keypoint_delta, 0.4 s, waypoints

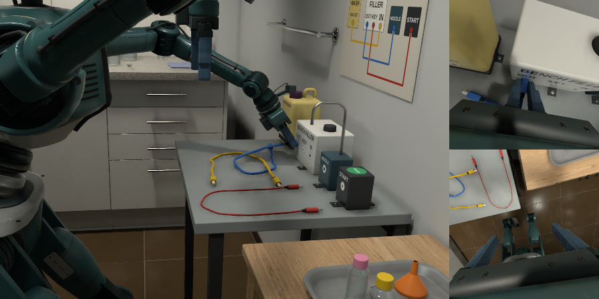R -41 124 866, 0 100 0, 17 0 -99, 110. L 215 398 1327, 57 81 9, 16 0 -99, 14. Base. Camera 452, 1 31 95, 100 -4 0

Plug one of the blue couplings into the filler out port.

R500500500 L500499500503500482497500518 B500500500
